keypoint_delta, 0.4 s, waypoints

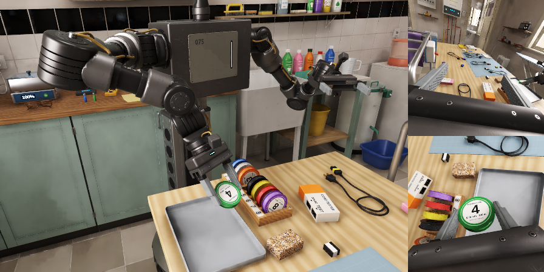R 45 410 570, 45 82 -36, -72 9 -69, 69. L 458 238 862, -5 7 -100, -100 -2 5, 110. Base. Camera 509, -1 40 91, 100 3 0

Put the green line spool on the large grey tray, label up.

R430557471543429460574413457 L500500500 B500500500
